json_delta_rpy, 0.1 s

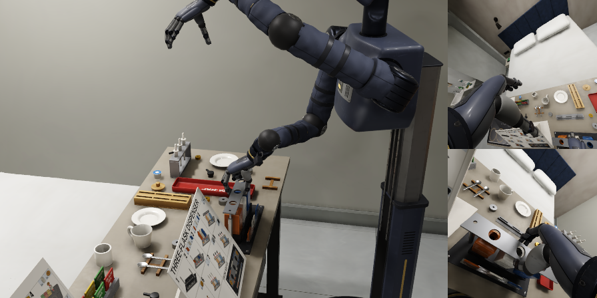R 448 -83 151, -1 0 -100, 94 -35 -1, 37, tips 15 22 124, 23 74 125, 6 74 125, -10 43 56, -22 42 51. L 590 -110 677, 0 0 -100, -100 0 0, 96, tips 15 12 123, 21 -106 124, 4 -106 125, -13 -107 122, -28 -104 102. Base. Camera 711 1638 1183, -11 -89 -45, -99 13 -2

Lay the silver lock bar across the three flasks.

{"right": {"position": {"x": 0.1, "y": 0.2, "z": -2.5}, "grip": 0.23}}
